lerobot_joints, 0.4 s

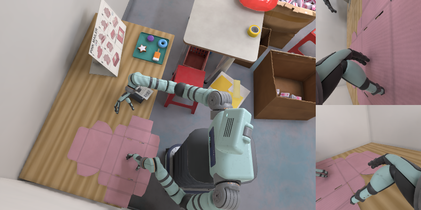R joints 35 33 5 71 113 -90 24, 564 -248 914, -20 78 -59, 96 28 4, 81, tips 13 -10 103, 18 87 105, 3 90 105. L joints 28 12 -34 104 26 -87 10, 499 53 820, 37 33 -87, -63 77 2, 72, tips 13 3 105, 18 -82 106, 3 -82 106. Torso joints 253. Base. Camera 473 256 2380, -7 -35 -93, -100 -2 8
{"right_j1.pos": 35.0, "right_j2.pos": 32.7, "right_j3.pos": 5.2, "right_j4.pos": 71.1, "right_j5.pos": 113.2, "right_j6.pos": -90.3, "right_j7.pos": 24.1, "right_grip.pos": 100, "right_thumb_x.pos": 12.7, "right_thumb_y.pos": -10.2, "right_thumb_z.pos": 103.3, "right_index_x.pos": 17.7, "right_index_y.pos": 87.3, "right_index_z.pos": 104.9, "right_middle_x.pos": 3.2, "right_middle_y.pos": 89.5, "right_middle_z.pos": 105.4, "left_j1.pos": 27.9, "left_j2.pos": 12.0, "left_j3.pos": -34.0, "left_j4.pos": 103.8, "left_j5.pos": 26.4, "left_j6.pos": -86.6, "left_j7.pos": 10.4, "left_grip.pos": 90, "left_thumb_x.pos": 12.6, "left_thumb_y.pos": 3.1, "left_thumb_z.pos": 104.6, "left_index_x.pos": 18.0, "left_index_y.pos": -81.8, "left_index_z.pos": 105.7, "left_middle_x.pos": 3.2, "left_middle_y.pos": -81.8, "left_middle_z.pos": 105.5, "t1.pos": 253.4, "forward.pos": 0.0, "left.pos": 0.0, "turn_left.pos": 0.0}

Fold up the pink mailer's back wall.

{"right_j1.pos": 35.5, "right_j2.pos": 32.6, "right_j3.pos": 5.1, "right_j4.pos": 70.4, "right_j5.pos": 113.2, "right_j6.pos": -90.4, "right_j7.pos": 23.8, "right_grip.pos": 100, "right_thumb_x.pos": 12.7, "right_thumb_y.pos": -10.5, "right_thumb_z.pos": 103.2, "right_index_x.pos": 17.8, "right_index_y.pos": 89.1, "right_index_z.pos": 104.2, "right_middle_x.pos": 3.2, "right_middle_y.pos": 89.7, "right_middle_z.pos": 105.4, "left_j1.pos": 28.8, "left_j2.pos": 12.7, "left_j3.pos": -35.6, "left_j4.pos": 101.2, "left_j5.pos": 25.8, "left_j6.pos": -83.9, "left_j7.pos": 11.2, "left_grip.pos": 90, "left_thumb_x.pos": 12.6, "left_thumb_y.pos": 3.1, "left_thumb_z.pos": 103.9, "left_index_x.pos": 17.7, "left_index_y.pos": -81.7, "left_index_z.pos": 106.0, "left_middle_x.pos": 4.0, "left_middle_y.pos": -81.3, "left_middle_z.pos": 105.5, "t1.pos": 252.6, "forward.pos": 0.0, "left.pos": 0.0, "turn_left.pos": 0.0}
